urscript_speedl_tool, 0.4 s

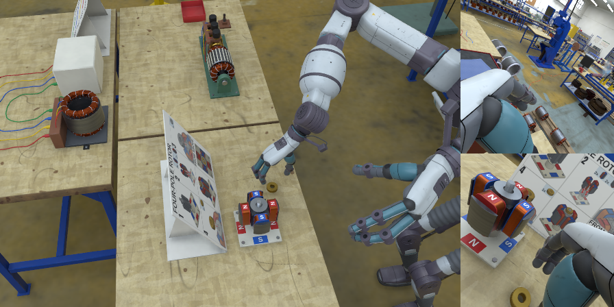R 154 1183 914, 1 100 0, -96 1 -30, 70, tips 21 13 154, 33 103 155, 10 103 155. L 250 690 473, -83 52 19, 21 -3 98, 119, tips 21 14 152, 30 -130 154, 6 -130 154. Base. Camera 1267, 0 76 65, 100 0 0

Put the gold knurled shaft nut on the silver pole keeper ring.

speedl(in_tool([-0.003, -0.001, 0.023, 0.00, 0.00, 0.00]), a=5) # right
rq_move(105) # right
set_thumb([0.000, 0.000, 0.000]) # right
set_index([0.000, 0.000, 0.000]) # right
set_middle([-0.003, -0.001, 0.000]) # right
speedl(in_tool([0.000, 0.000, 0.000, 0.00, 0.00, 0.00]), a=5) # left
rq_move(0) # left
set_thumb([0.000, 0.000, 0.000]) # left
set_index([0.000, 0.000, 0.000]) # left
set_middle([0.000, 0.000, 0.000]) # left
set_base([0.000, 0.000, 0.000])
